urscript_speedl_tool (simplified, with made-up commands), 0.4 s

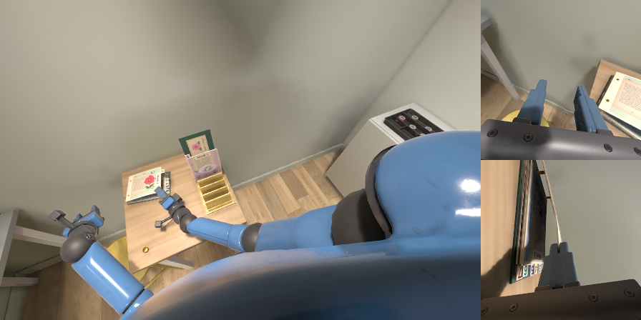R -372 759 339, -74 4 67, -14 -99 -10, 2. L -580 681 210, -57 56 60, 75 5 66, 42. Base. Camera 1620, 0 83 56, 100 0 0

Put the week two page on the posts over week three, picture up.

right: speedl(in_tool([0.002, -0.011, -0.001, 0.00, 0.00, 0.00]), a=5)
right: rq_move(255)
left: speedl(in_tool([0.000, 0.000, 0.000, 0.00, 0.00, 0.00]), a=5)
left: rq_move(142)
set_base([0.000, 0.000, 0.000])
